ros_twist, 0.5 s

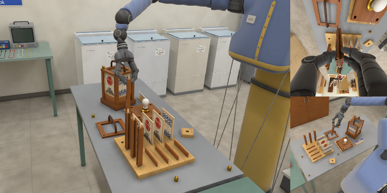R 822 -240 1107, 3 50 -87, -100 5 -1, 13, tips 0 -17 175, 15 18 177, -15 19 178. Base. Camera 1362 957 1620, -43 -80 -42, -89 46 4

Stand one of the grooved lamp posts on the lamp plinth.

twist: {linear: {x: -0.255, y: -0.041, z: -0.014}, angular: {x: -0.01, y: 0.00, z: -0.03}}
gripper: {position: 0.001}
thumb: {thumb_x: 0.000, thumb_y: 0.000, thumb_z: 0.000}
index: {index_x: 0.000, index_y: 0.000, index_z: 0.000}
middle: {middle_x: 0.000, middle_y: 0.000, middle_z: 0.000}
cmd_vel: {linear: {x: 0.000, y: 0.000}, angular: {z: 0.000}}
